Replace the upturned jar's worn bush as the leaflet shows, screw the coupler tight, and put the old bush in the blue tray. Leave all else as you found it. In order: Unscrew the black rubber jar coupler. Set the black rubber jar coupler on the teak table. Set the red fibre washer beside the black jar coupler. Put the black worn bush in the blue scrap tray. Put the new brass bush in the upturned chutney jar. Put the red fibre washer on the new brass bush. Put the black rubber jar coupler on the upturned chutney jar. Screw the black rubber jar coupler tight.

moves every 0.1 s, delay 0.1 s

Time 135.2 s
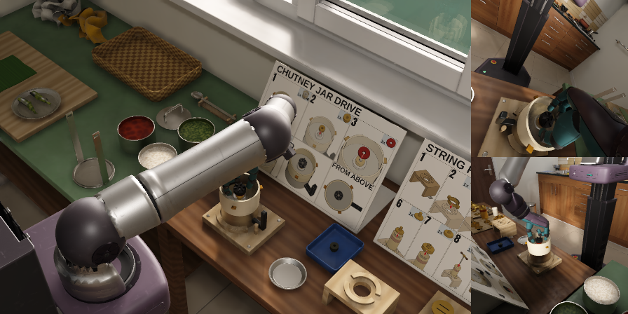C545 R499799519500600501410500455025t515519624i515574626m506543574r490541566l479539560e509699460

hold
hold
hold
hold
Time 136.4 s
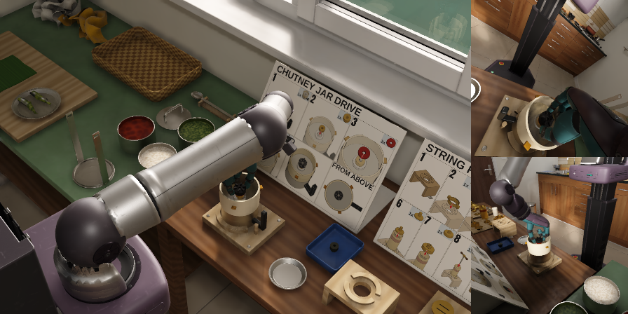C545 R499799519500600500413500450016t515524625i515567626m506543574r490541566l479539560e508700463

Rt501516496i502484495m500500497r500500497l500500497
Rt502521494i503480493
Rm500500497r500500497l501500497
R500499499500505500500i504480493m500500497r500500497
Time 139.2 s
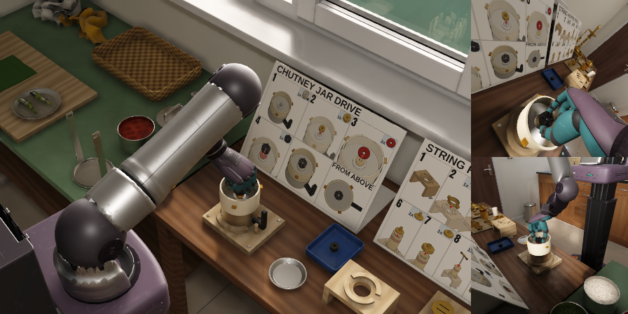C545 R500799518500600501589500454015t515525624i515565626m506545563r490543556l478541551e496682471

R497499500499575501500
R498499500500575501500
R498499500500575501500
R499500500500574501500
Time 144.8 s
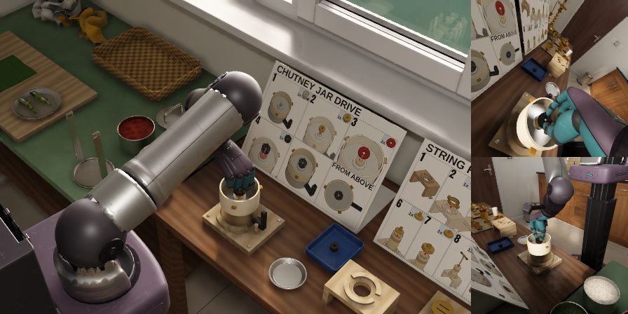C545 R499797519501600499568499426004t512533622i518561624m507543566r490540559l479540553e496688473

R499503499501524501500
R499503499501524500500i503476489m500501498r500501498l500501499
R501504500501524500500
R500504500500525500500
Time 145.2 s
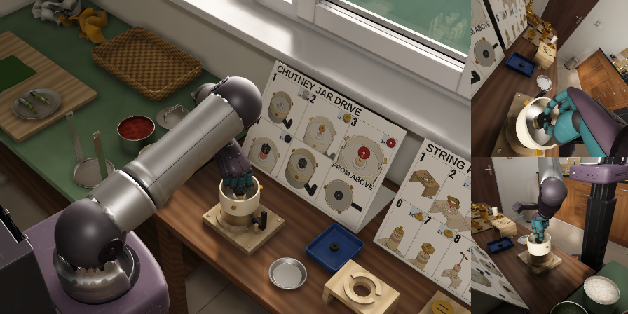C545 R499797519501600500546499411005t511533622i518561624m507544564r490541557l479541552e497692474

R498503499500525501500m500501499r499501499l500501499
R498503499500525501500
R499503499501524501500
R499503499501524501500
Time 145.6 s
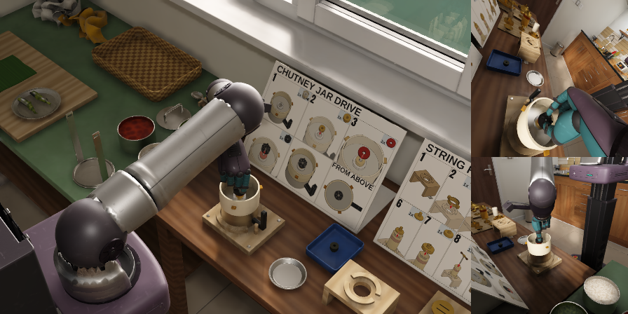C545 R500797519500600499521499402006t511533622i515562624m507545562r490542556l478542551e498696474

R498503499501525500500
R498503499501525500500
R498503499501525500500
R498503500501525501500
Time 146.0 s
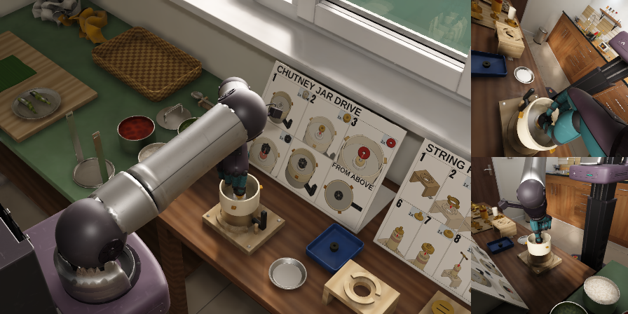C545 R500797519501600499495500400006t511533622i516562624m507545562r490542556l478542551e499698473

R499503500501525501500
R499503500501525501500
R499503500501525500500
R498503500501525500500
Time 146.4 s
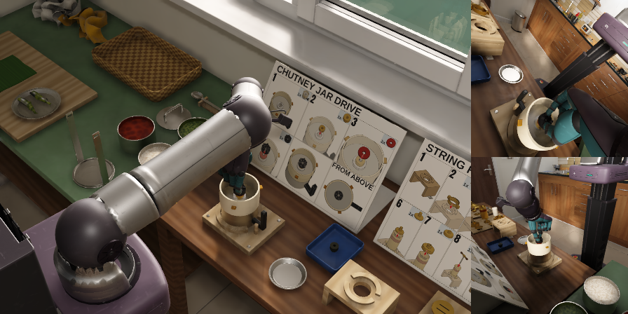C545 R500797518500600499469499405006t510533622i516562624m507545562r490542556l478542551e501701471

R498503500501525500500
R498503500501525500500
R498503501501525500500
R498503501501524500500
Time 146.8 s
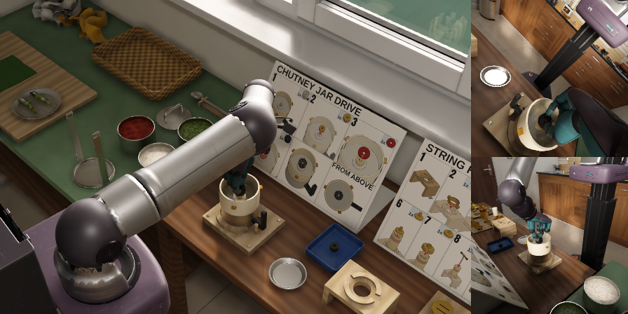C545 R499797518500600499446499416005t508533622i517561624m507545562r490542556l478542551e503703469

R499504501501518500500
hold
R499504501502506500500
hold
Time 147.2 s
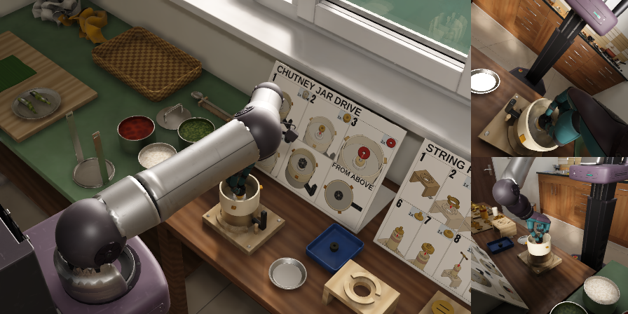C545 R499797518500600498432499427005t506534621i517561624m507545562r490542556l478542551e506703466

hold
hold
R499504502501507500500
R499504502501514500500
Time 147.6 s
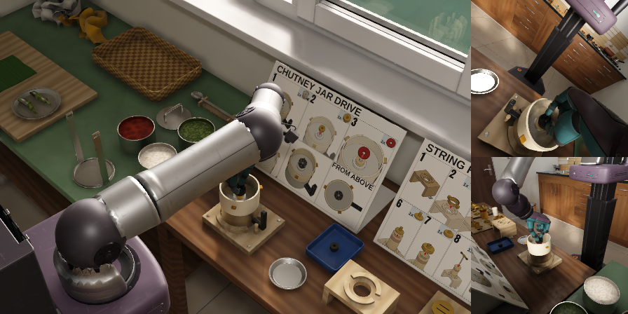C545 R499797518500600499431499428005t506534621i517561624m507545562r490542556l478542551e506703465

R499504502501519500500
R499504502502522500500
R499504502502522499500e513505482
R499503502502522499500e514507481
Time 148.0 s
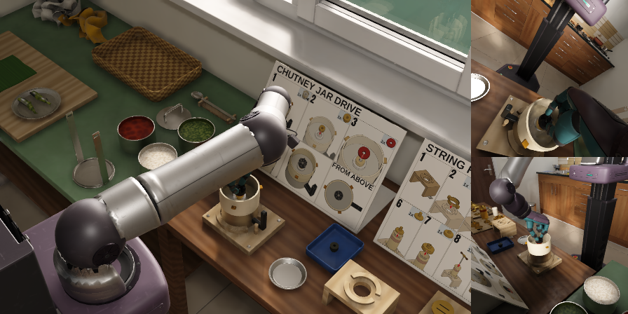C545 R499797518499600499419499441005t505534621i518561624m507545562r490542556l478542551e508704463

R499503502502517499500
hold
hold
hold
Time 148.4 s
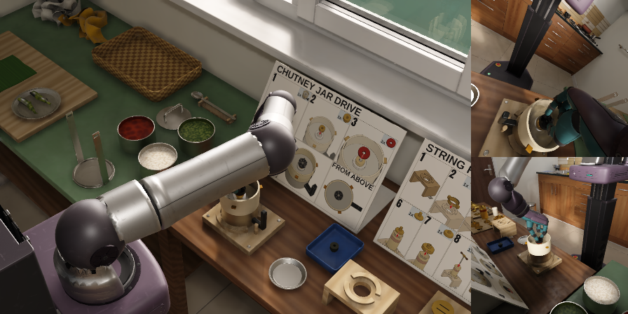C545 R499797518500600499411499455004t503534621i518561624m507545562r490542556l478542551e511705458

hold
Rt514520494i502477490r500501500
Rt513512497i500485494m500499503r500500502l500499501
Rt511497502i499502500m500498507r500498506l501498505
